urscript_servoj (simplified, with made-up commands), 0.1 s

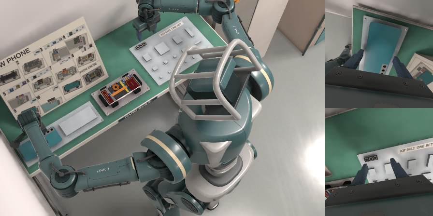R joints 86 34 -90 74 -93 87 -131, 559 -209 75, 0 -1 -100, -16 -99 1, 64. L joints 80 60 -92 75 -92 78 -84, 509 431 24, 0 1 -100, 99 -16 0, 85. Torso joints 416. Base. Camera -268 618 1725, 29 -34 -90, -71 -70 4
right: servoj([1.4935, 0.5875, -1.5781, 1.2855, -1.6229, 1.5130, -2.2853])
right: rq_move(107)
left: servoj([1.3983, 1.0440, -1.6125, 1.3031, -1.6140, 1.3652, -1.4653])
left: rq_move(59)
set_torso([0.416])
set_base([0.000, 0.000, 0.0000])

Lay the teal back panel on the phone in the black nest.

left: servoj([1.3906, 1.0436, -1.6142, 1.3048, -1.6162, 1.3553, -1.4663])
